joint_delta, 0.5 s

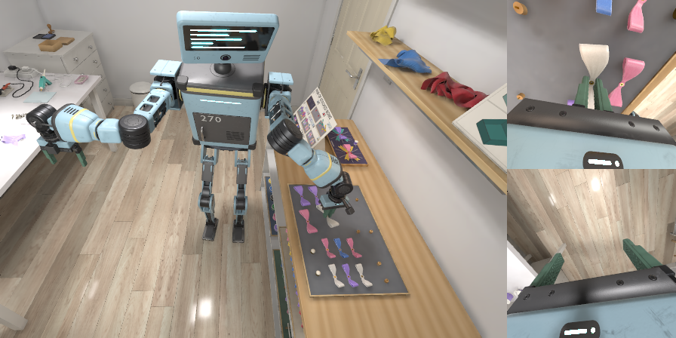R joints 108 -2 85 98 91 95 84, 376 -580 227, 0 0 -100, 0 100 0, 110. L joints 117 -4 125 97 -94 -55 105, 409 508 62, 0 0 -100, 26 -97 0, 11. Torso joints 460. Base. Camera 1105 131 969, -72 3 -69, -4 100 8

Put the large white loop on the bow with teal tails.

R499500501499500500500500 L539592439541475461425489 B500500500
